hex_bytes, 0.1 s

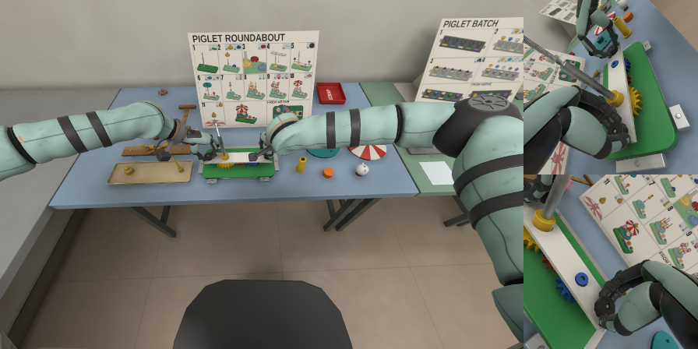R 15 465 376, -1 100 -1, -25 1 97, 16, tips 4 25 103, 21 52 105, 6 57 106. L -172 464 371, 0 100 0, -89 0 -46, 17, tips 17 -25 104, 20 -54 105, 5 -56 106. Base. Head 1 46. Camera 517, 0 84 54, 100 0 0

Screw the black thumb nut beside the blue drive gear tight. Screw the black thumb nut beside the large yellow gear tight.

8027F77FF80180A977FB18128017F27FE7F67F0800800800800800800800800800FB1800800800800800800800800800800800800800800
